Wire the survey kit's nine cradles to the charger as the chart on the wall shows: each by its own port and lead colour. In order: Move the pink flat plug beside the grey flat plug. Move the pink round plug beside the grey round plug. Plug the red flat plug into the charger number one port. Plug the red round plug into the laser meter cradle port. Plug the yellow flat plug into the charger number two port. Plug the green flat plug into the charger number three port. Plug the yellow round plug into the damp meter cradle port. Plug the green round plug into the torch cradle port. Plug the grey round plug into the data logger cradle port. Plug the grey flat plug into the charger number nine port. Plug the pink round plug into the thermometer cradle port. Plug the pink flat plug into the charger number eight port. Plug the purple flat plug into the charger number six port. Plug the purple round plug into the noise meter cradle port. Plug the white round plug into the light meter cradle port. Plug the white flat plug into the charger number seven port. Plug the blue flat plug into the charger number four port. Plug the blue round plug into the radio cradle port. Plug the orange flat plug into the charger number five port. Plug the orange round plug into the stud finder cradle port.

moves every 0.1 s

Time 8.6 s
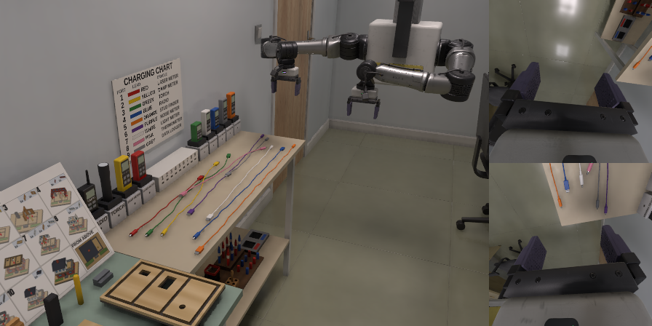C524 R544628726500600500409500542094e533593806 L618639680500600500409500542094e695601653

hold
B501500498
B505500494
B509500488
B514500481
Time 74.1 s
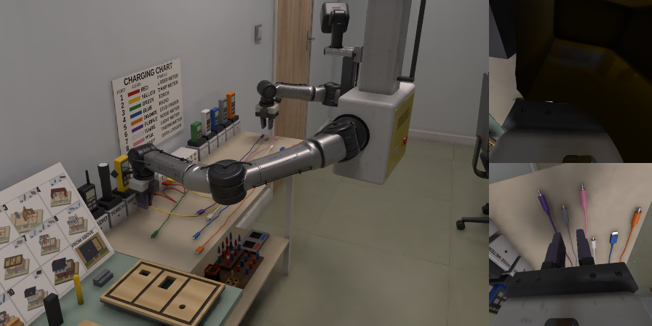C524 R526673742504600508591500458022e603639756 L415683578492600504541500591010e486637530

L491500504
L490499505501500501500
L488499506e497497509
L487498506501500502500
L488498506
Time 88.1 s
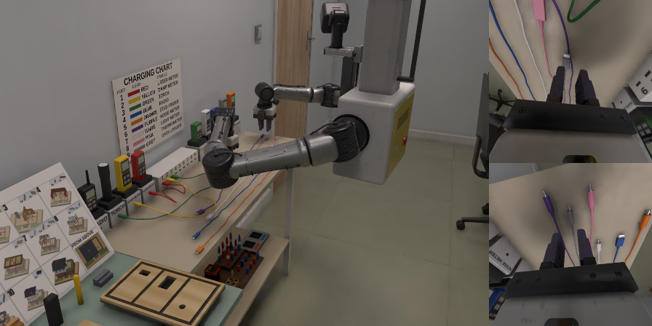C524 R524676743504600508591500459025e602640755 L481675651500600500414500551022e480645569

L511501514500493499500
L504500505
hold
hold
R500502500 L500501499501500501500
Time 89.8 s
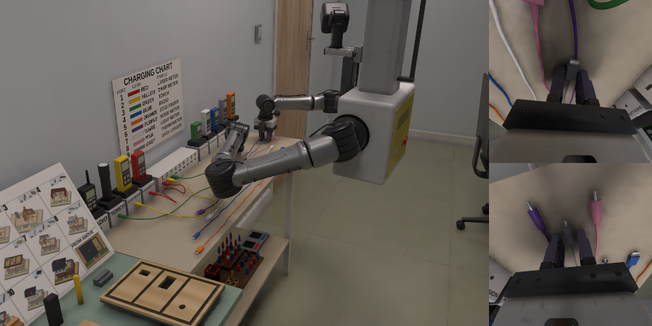C524 R525690744503600508590500456025e604646754 L484689653480597510414478546022e482653568

hold
hold
hold
hold
hold
hold
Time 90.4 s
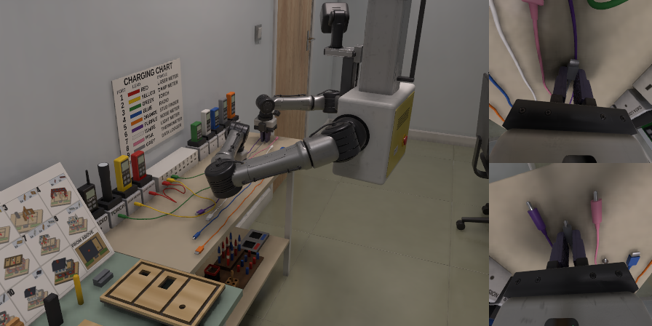C524 R525690744503600508590500456011e604646754 L484689653480597510414478546015e482653568

R498491499 L501491501
R495481496500499500500 L500482501500501500500
R489474492500495500500 L495476504500506500500e495483503
R482474488500489499500 L490476507498513500500e495481506
R476481485500479500500 L485482510496522499500e496484508
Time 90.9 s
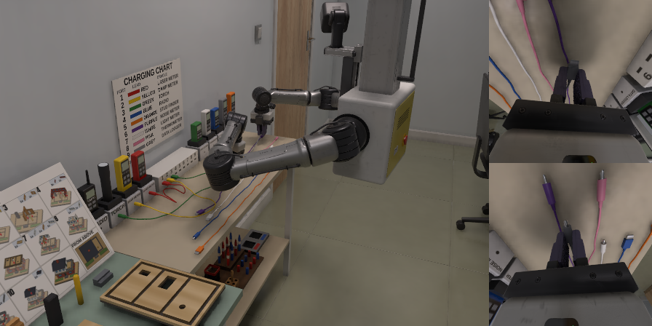C524 R519679740503600508595500468011e599642753 L482679655482598511421479558015e480647570

R472491484500470500500 L482491511495529498500e497488509
R471498483500467500500 L481496512495532498500e498490510
R469498481500466500500 L480497513495533498500e498489512
R469499480500466500500 L480498513495533498500
R470499479500466500500e474494485 L481498512495533499500
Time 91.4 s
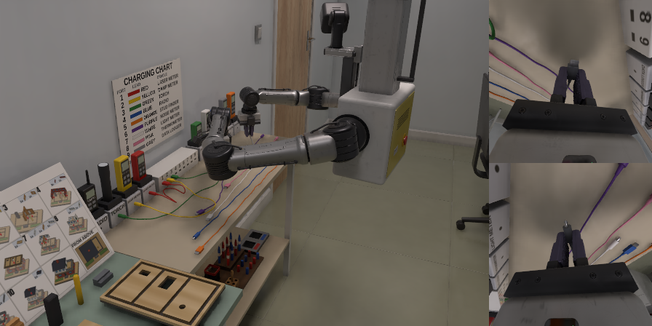C524 R505678731499600508597499523011e584640747 L472677661491599509462488592015e479641576

R470499475500466501500e475493484 L485499511495533499500
R469501470500466500500 L487501511495533498500
R469503465500466500500 L488503510495533498500
R470503463500466500500 L488504509495532499500
R473504467500467500500 L487506509496528499500
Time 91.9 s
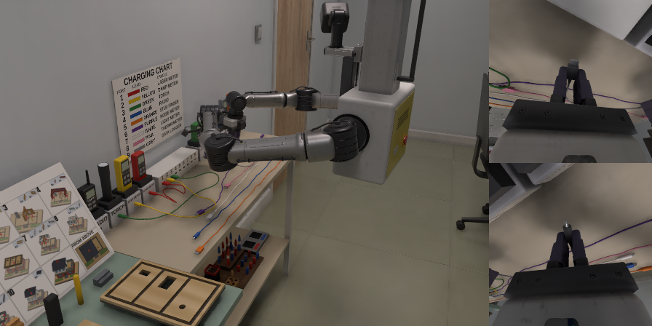C524 R486678713494600505560499580011e569638735 L464678667498600502526498596015e480638585

R477504472500471500500 L485508511497522499500
R481506483500482501500 L484510510498512499500
R484508493 L485510508500504500500
R490507499500499500500 L491507504
hold
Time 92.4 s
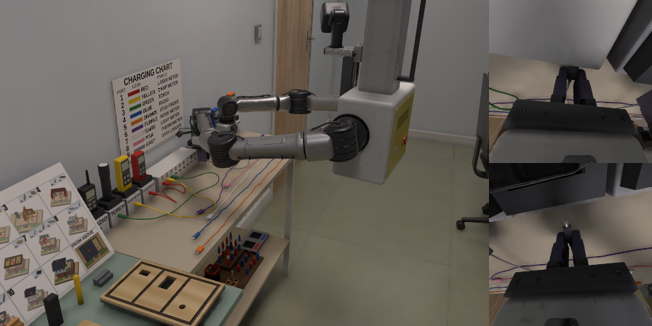C524 R478682707493600504541500591011e561638726 L458682671500600501541499591015e482638593

L500500500
hold
hold
L500500500
L498500500499500500500
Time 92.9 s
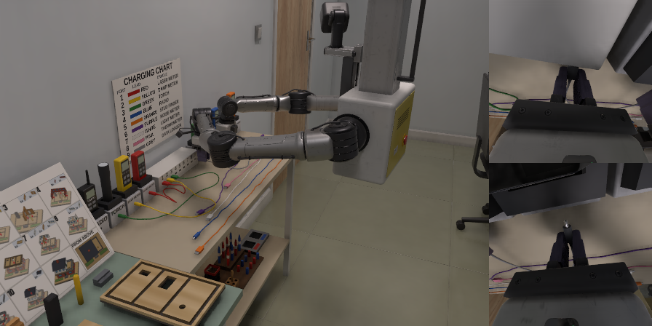C524 R478682707493600504541499591011e561638726 L458682671500600501541500591015e482638593

L495501502
L493501504
L492500504
L491498504
L488498505501501502500
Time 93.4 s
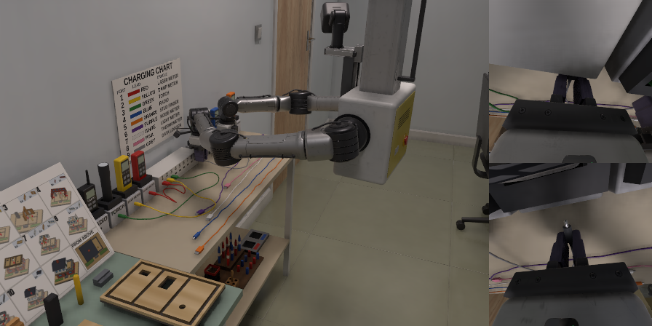C524 R479682706493600504541500591011e561638726 L455683672501600499541500591015e483638597

L487498506
L487498506
L490497505
hold
hold
hold
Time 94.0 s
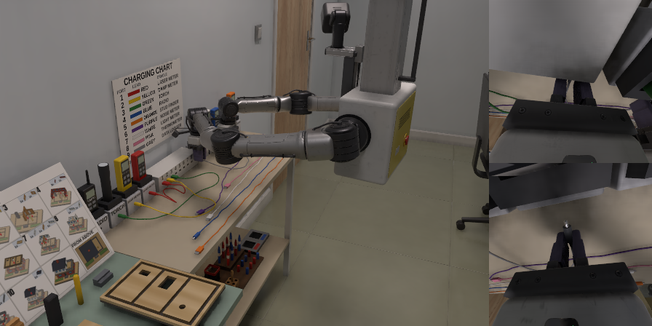C524 R479682706493600504541500591011e561638726 L454683673501600499542501591015e484637599

L492498504
L495499503501500502500
L497499502501500501500
hold
hold
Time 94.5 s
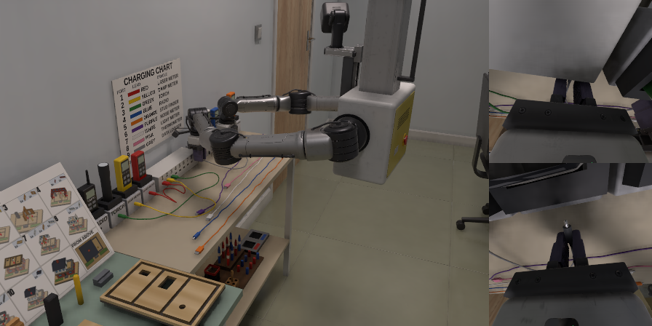C524 R478682707493600504541500591011e561638726 L454683673501600499541501591015e483638598

hold
L499499501500500500500
hold
hold
hold
L500500500500500500500
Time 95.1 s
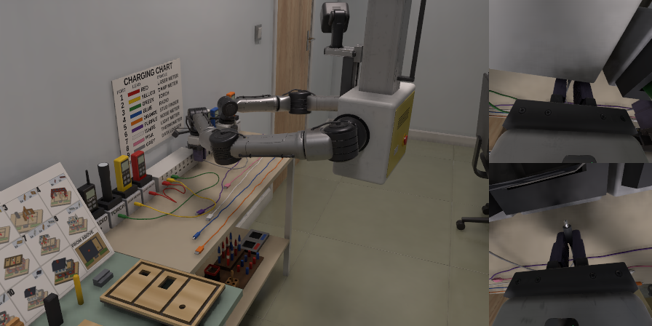C524 R478682707493600504541500591011e561638726 L454683673501600499541501591015e483638598

hold
hold
hold
L500500500500500500510
L500500500500500500507
hold
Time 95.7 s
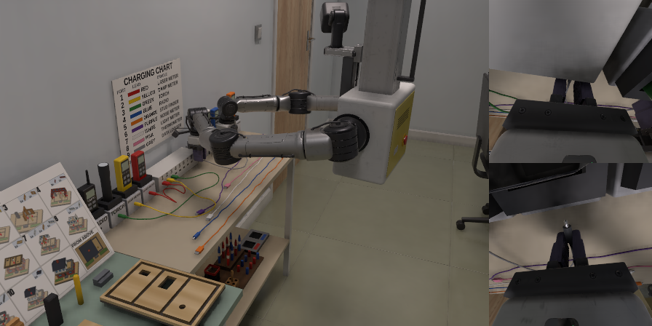C524 R478682707493600504541499591011e561638726 L454683673501600499541501591020e483638598

hold
L500498500
R499500499 L502492500501500501500
R498500497 L506485497501499501500
R497500494 L512481490501495501500
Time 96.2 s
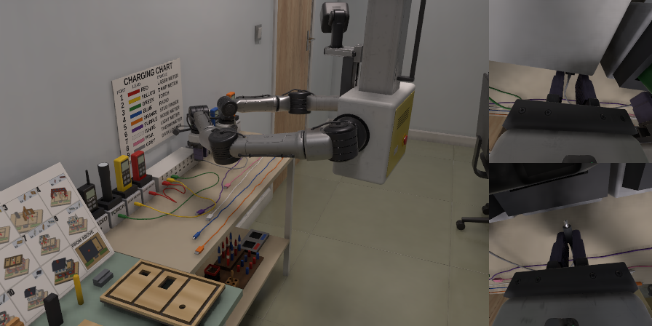C524 R478682706493600504541499591011e560638726 L455680672500600499541501591022e483637596

R497500492 L516482484500488500500
R496501490 L518490478500479500500
R495501488 L519497476500472500500
R494501486 L519501473500468499500
R493501484 L519502472500467499500e497506468
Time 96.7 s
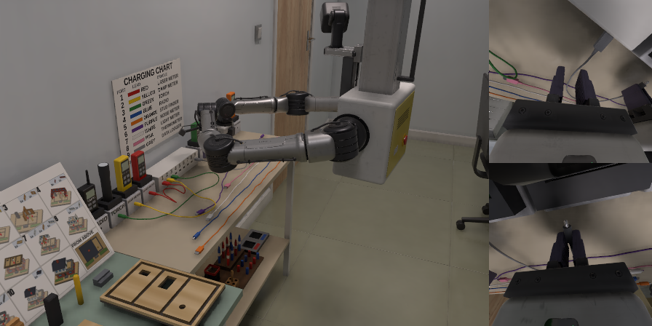C524 R475682701493600504541499591011e557639722 L464675661499600500502500600022e480639581

R491501482 L520502471500467500500e498505468
R491501481 L520502470499468500500e499505471
R492501482 L520501471499468499500
R492501484 L520501472500468499500
R492501487 L520502471500468499500
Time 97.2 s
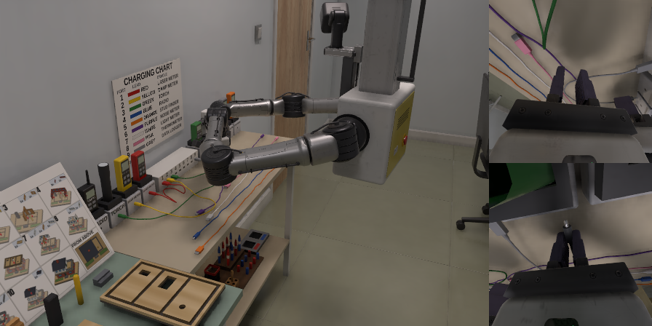C524 R471683692493600504541499591011e552639714 L475675646500600500445500583022e479642565

R492501490 L520501471500468500500
R492502494 L519501473500470500500
R493502498 L516501477500473500500
R494502501 L512502483500480499500
R496501502 L508501490500487499500
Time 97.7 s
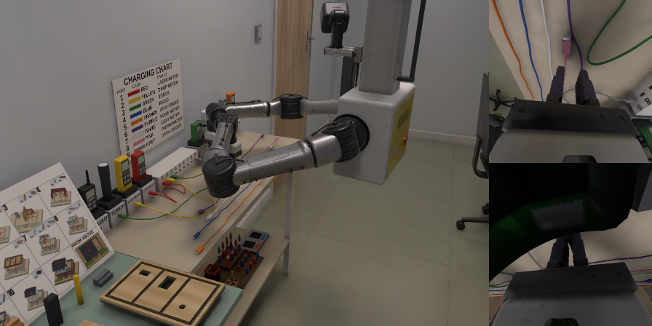C524 R467684689493600504541500591011e549638708 L484676632500600500411500546022e481644552

R498500501 L504500495
hold
L500500500500500500500
hold
R499500501
R497500502
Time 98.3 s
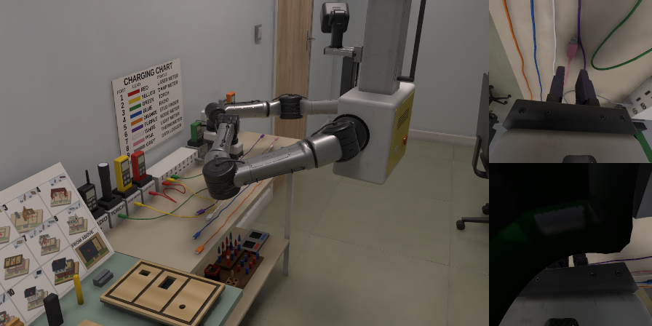C524 R466684689493600504541499591011e549638708 L485676631500600500409500541022e481645551

R495499503499500501500
R493499503
R491499503500500501500
R489498505
R488498506501500502500
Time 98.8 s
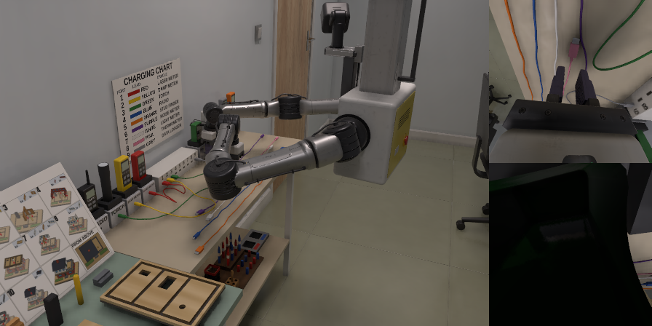C524 R464684690493600503541501591011e547637704 L485676631500600500409500542022e481645551

R487498506
R489498505
hold
hold
hold
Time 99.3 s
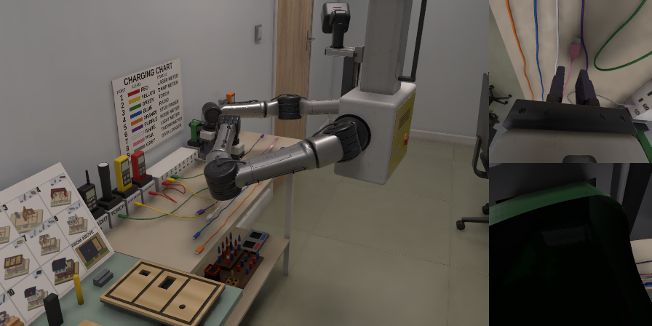C524 R462684691493600503541500591011e546636701 L486676631500600500409501542022e481645551

hold
R495498503501500502500
R498499501500500501500
hold
hold
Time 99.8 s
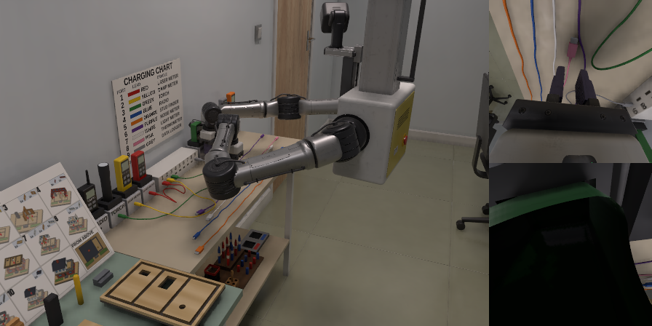C524 R462684691493600503541500591011e546637703 L485676631500600500409500542022e481645551

hold
hold
R499499500500500500500
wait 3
R499500500500500500513
hold
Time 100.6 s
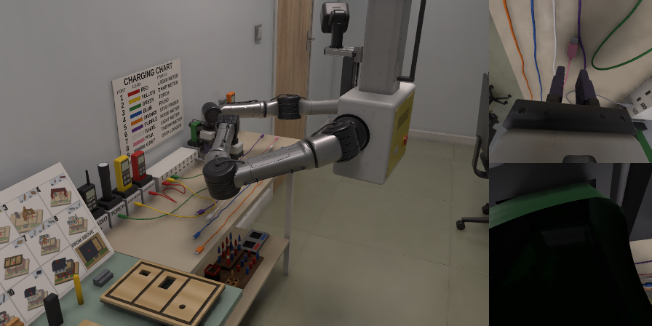C524 R462684691493600503541500591011e546637703 L485676631500600500409500542022e481645551

hold
hold
hold
R500500500
R501499500
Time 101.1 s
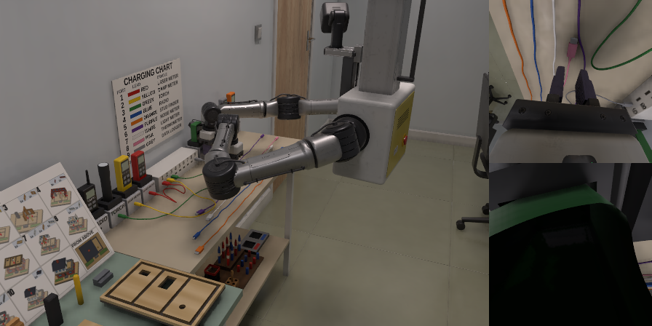C524 R462684691493600503541500591024e546637702 L485676631500600500409500542022e481645551

R503492499501500501500
R507485499501501501500
R516481504500505500500
R526482511500511500500
R537489523500520500500
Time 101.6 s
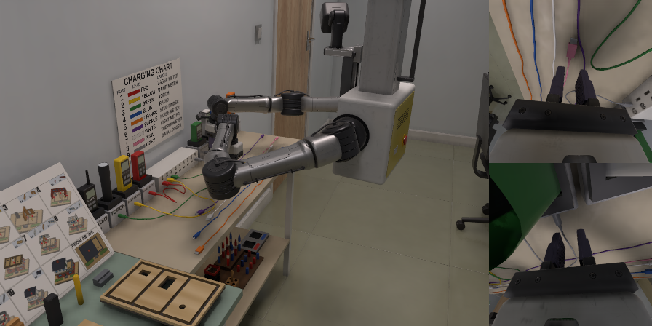C524 R471675693492600505551500586024e551636713 L484676631500600500409500542022e481645551

R545497533499527499500
R549501539499531499500e539510549
R550501540500532499500e542507546
R550501540500533499500e543507541
R550501539499533499500e545508537
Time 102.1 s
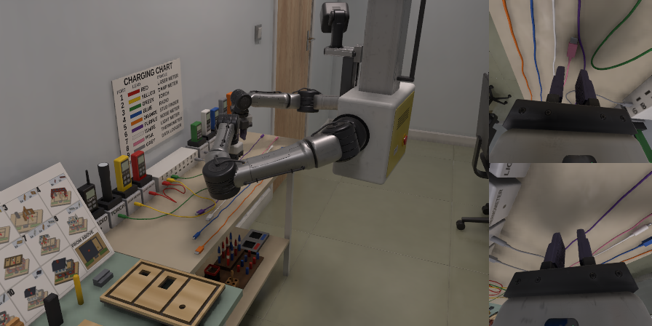C524 R497675714496600508590500544024e572640737 L485676631500600500409500542022e481645551

R550502539499532499500e546508533
R550502539500532499500e547506530
R550502540500532499500
R549501539500532499500
R547501537500531499500
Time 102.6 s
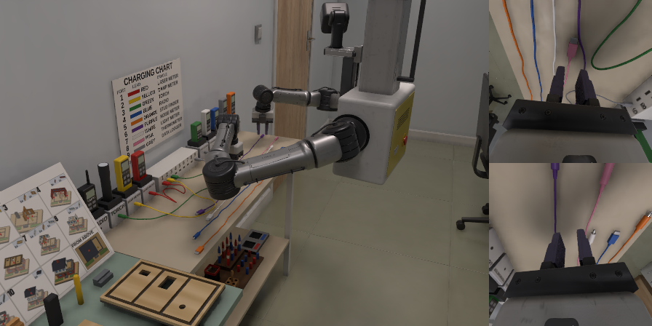C524 R523676734501600509599500487024e597643752 L485676631500600500409500542022e481645551

R543501534500528500500
R534501526499521500500
R522500517499514499500
R510500509500508499500
hold
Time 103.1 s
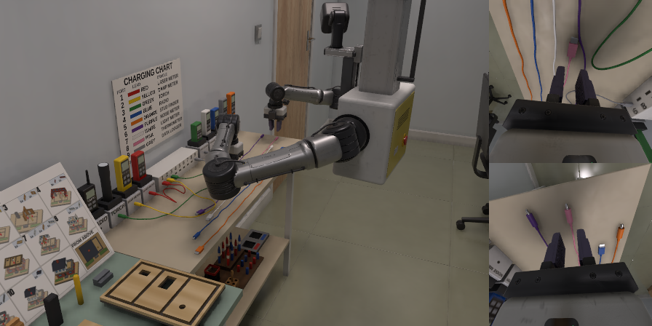C524 R536676744504600507591500459024e613644757 L485676631500600500409500542022e481645551

hold
hold
R501507501500499500500 L499506499
R501515502 L498514497500501500500
R502524502500499500500e505504500 L499522494
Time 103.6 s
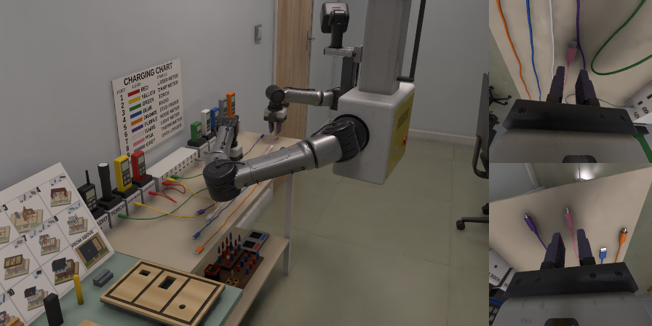C524 R536679744504600507591500459024e614645757 L484679631500600500409500542022e482646550

R502528502e505507499 L499527494500501500500
R502524503501499500500 L499524496
R501517502 L499517499
R500508501 L499508500
R500503500
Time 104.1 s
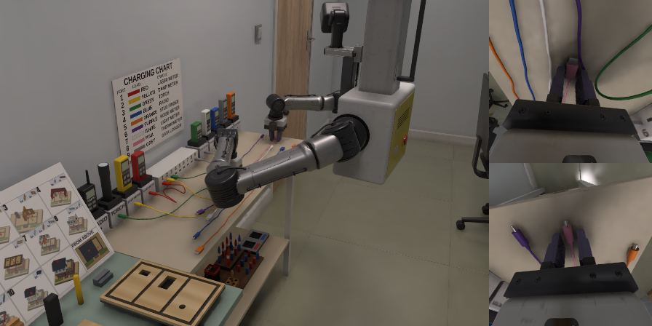C524 R537689745504600508592500460024e615648757 L484689629500600500410500543022e484650548

hold
L501500500
R500500500
hold
R500500500500500500476 L500500500500500500478
hold
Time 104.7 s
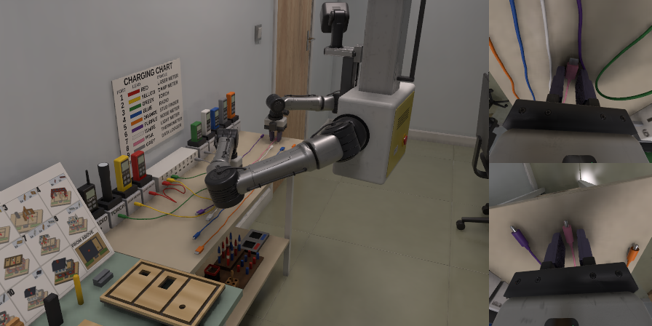C524 R537690745504600508592500460023e615648757 L484689629500600500410500543022e484650547

hold
hold
hold
hold
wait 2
R498491498 L499491502
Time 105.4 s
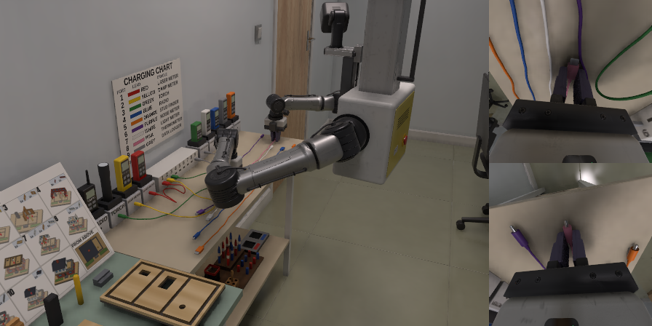C524 R537690745504600508592500460011e615648757 L484689629500600500410500543015e484650547

R495481496500499500500 L497481504500501500500
R487474493500495500500 L491474509500506500500
R478473489500488500500 L486475514500513500500
R467481485499478500500 L481482519500523500500
R461491483500470500500 L478491521500530500500
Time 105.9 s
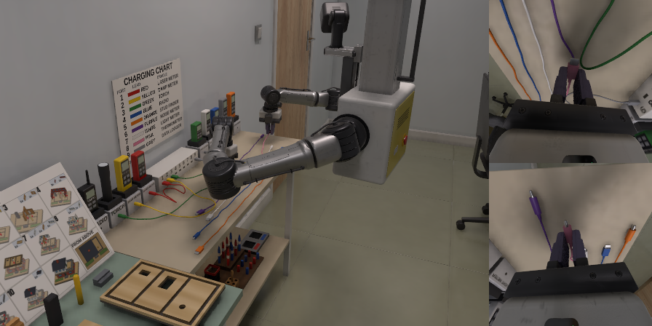C524 R530679741503600509596500472011e606645755 L480679633500600500416500555015e481645554

R458497481500466500500 L476496522500533500500
R457498481500465501500e464493486 L477498523500534501500
R459499479500466501500 L478498523500535501500
R460499477500465501500 L480499523500535500500e497490524
R459500470500465500500 L483500524500534500500
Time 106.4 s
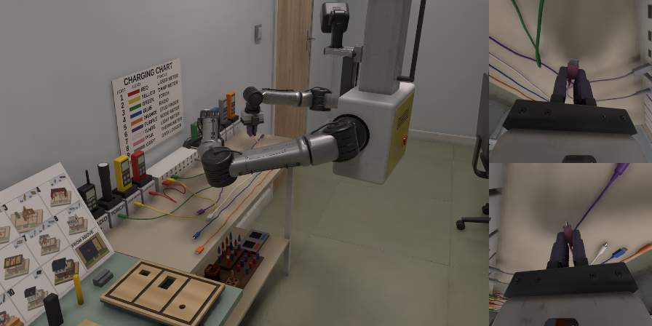C524 R506677730497600508592500540011e586642747 L467677647500600499470501595015e479641567

R457501464500465500500 L486501525501534501500
R458503459500465501500 L489502524501535501500
R461504458500466501500 L490504522500534500500
R465506465500471501500 L489507521500529500500
R468509476500478500500 L487509520500523500500
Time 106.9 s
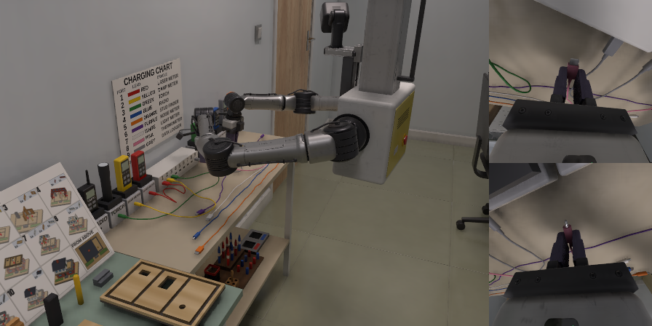C524 R484679710493600504551500586011e565641731 L460679659500600500530500595015e480639581

R474511491500487500500 L485510516500513500500
R480511501 L485510511500505501500
R489507504 L491507506
L497503502
hold
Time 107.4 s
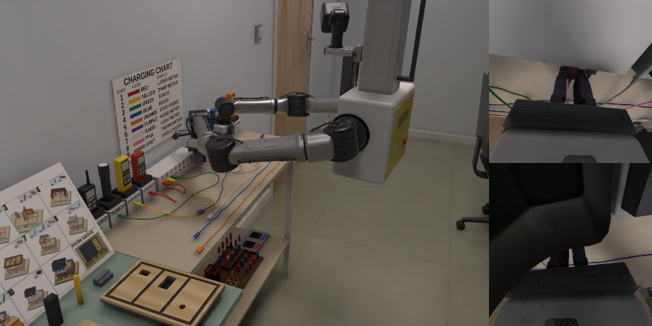C524 R475683708492600503541500591011e559641723 L454682665499600499542501591015e481640588

hold
R498501502 L497500501501499499500
R495502503 L494500502
R493501503500501501500 L492500503
R492499504 L492499503
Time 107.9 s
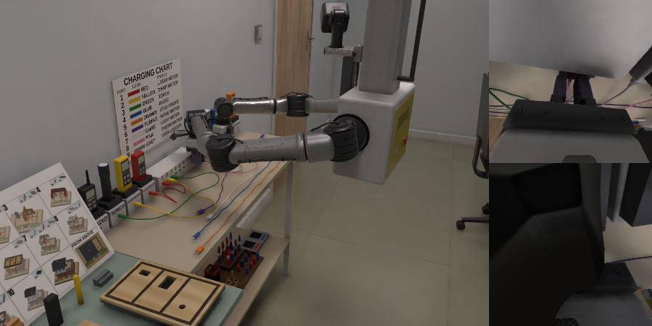C524 R474684709492600503542500591011e558640722 L453683665501600500541500591015e481640589

R491498505501500501500 L490499504501500501500
R488498506 L488499505
R487498506 L487499506501500502500
R487498506501500502500 L486498506
hold
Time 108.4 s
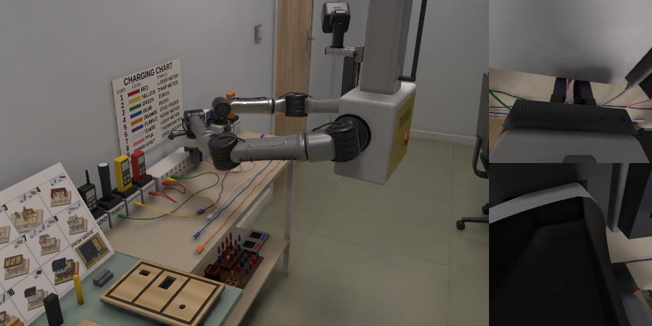C524 R471684710492600504542500591011e555639718 L451683666501600500541500591015e482639592

R491498505
hold
R492498505
R495499503500500501500 L493499503501500501500
R498499502500500500500e504499505 L496500502
L497500501
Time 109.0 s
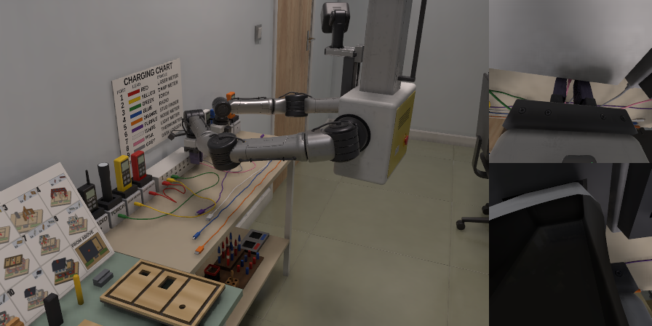C524 R471684710492600504541500591011e556639719 L451683666501600500541500591015e482639591

hold
L497500501500500500500
hold
hold
R498499501 L498499501
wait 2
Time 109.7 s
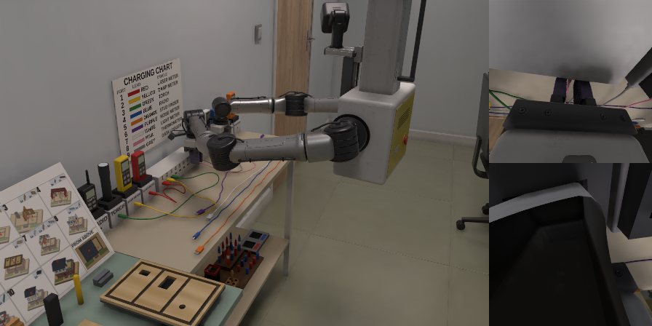C524 R471684710492600504541500591011e556639720 L451683666501600500541500591015e482640591

hold
R499499501 L499499501
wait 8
R499500501500500500513 L499500501500500500510
L499500501500500500507
hold
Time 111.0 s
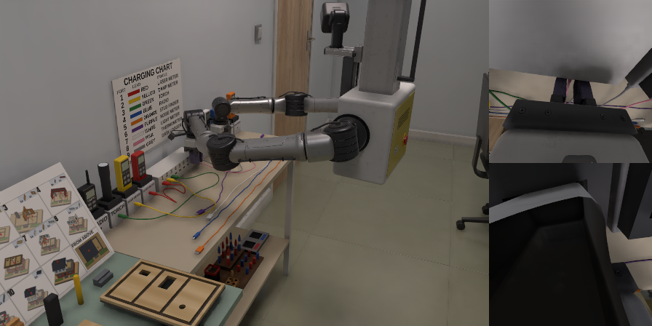C524 R471684710492600504541500591011e556639720 L451683666501600500541500591019e482640591

hold
L500500500
hold
R502497499 L502497499
R504490498 L503490498
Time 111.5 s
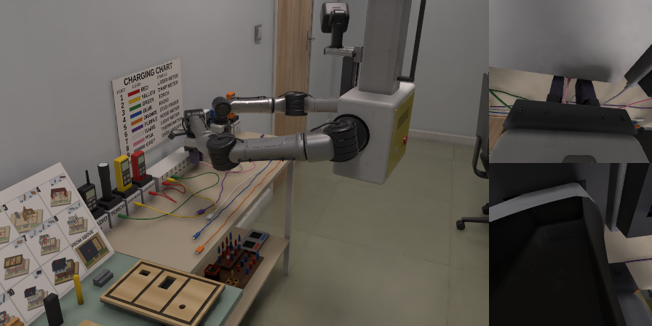C524 R471683710492600504541500591024e556639720 L451682666501600500541500591022e482640591

R509484500500502500500 L506484493500498501500
R516481504500506500500 L509481483500493501500
R523484512500513500500 L511484468500487500500
R528491521499522500500 L510492453500479499500
R530498527499529500500 L508500443500474499500
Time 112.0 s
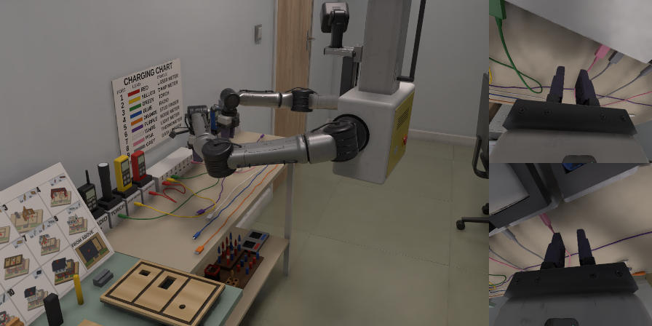C524 R482675716492600505562501578024e564638730 L455675650500600501518500598022e479639576

R531501531500531500500 L507502439500472499500e501503439
R532502532500531499500 L507502439500472499500
R532501533500531499500e529502524 L507502439499472499500
R532501532500531499500e529501522 L508502439499472499500
R532500532500531500500e529503520 L508502440500472499500
